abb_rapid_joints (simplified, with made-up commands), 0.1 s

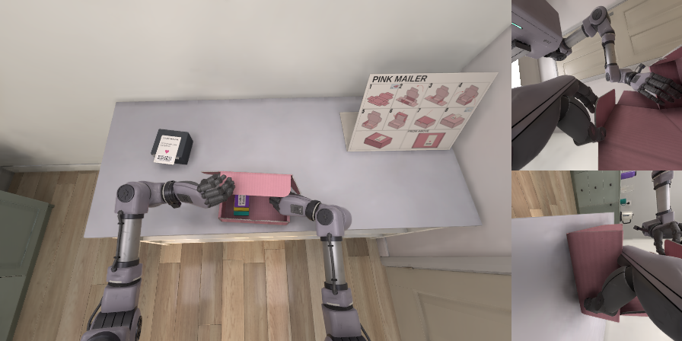R joints -12 -4 107 49 -67 -126, 425 -108 808, 71 17 -68, -18 98 5, 38, tips 15 19 125, 23 71 125, 5 72 125, -13 73 121, -33 73 109. L joints 0 16 104 112 -83 -143, 422 77 993, 57 -81 -14, 71 57 -40, 34, tips 10 -22 124, 23 -70 125, 5 -72 126, -13 -72 122, -33 -73 109. Torso joints 598. Base. Camera 217 -2 1605, 36 -1 -93, -3 -100 0
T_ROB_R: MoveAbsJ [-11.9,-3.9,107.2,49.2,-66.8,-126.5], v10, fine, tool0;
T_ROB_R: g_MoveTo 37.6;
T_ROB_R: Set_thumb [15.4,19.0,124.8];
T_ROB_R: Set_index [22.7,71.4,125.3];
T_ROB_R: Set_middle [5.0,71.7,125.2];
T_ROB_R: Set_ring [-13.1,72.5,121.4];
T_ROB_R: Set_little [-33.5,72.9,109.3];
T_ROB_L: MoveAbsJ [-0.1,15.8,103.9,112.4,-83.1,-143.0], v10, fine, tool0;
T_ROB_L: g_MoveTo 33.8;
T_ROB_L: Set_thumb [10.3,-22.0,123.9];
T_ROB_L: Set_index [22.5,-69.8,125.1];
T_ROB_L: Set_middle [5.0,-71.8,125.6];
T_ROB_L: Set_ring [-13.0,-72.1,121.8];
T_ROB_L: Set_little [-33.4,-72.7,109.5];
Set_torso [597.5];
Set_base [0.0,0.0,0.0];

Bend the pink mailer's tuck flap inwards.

T_ROB_R: MoveAbsJ [-12.9,-3.6,105.8,51.8,-63.6,-131.4], v150, fine, tool0;
T_ROB_R: g_MoveTo 22.0;
T_ROB_R: Set_thumb [14.4,24.9,123.8];
T_ROB_R: Set_index [22.8,71.6,125.3];
T_ROB_R: Set_middle [5.0,71.4,124.7];
T_ROB_R: Set_ring [-13.2,72.5,121.4];
T_ROB_R: Set_little [-33.9,72.7,109.3];
T_ROB_L: MoveAbsJ [-1.5,14.2,107.9,102.7,-83.7,-150.7], v400, fine, tool0;
T_ROB_L: g_MoveTo 39.1;
T_ROB_L: Set_thumb [10.8,-18.8,124.4];
T_ROB_L: Set_index [22.5,-73.7,125.9];
T_ROB_L: Set_middle [5.0,-72.0,125.7];
T_ROB_L: Set_ring [-13.5,-72.5,121.8];
T_ROB_L: Set_little [-33.3,-72.5,109.5];
Set_torso [596.3];
Set_base [0.0,-0.1,0.0];
